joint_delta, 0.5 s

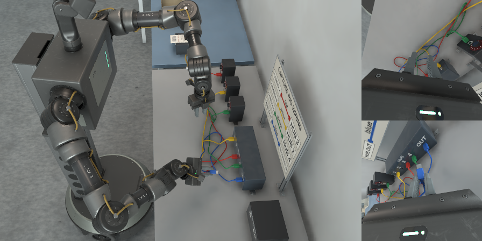R joints 49 48 -76 107 -15 -34 -63, 598 -185 883, 69 42 -59, 5 -84 -55, 15. L joints 103 5 -113 90 -69 13 117, 531 64 969, 0 2 -100, 83 55 1, 28. Torso joints 774. Base. Camera 567 -928 2139, -8 62 -78, 99 13 0

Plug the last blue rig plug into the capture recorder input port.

R601521454386356545405485 L530493456567497445344500 T501 B500500500
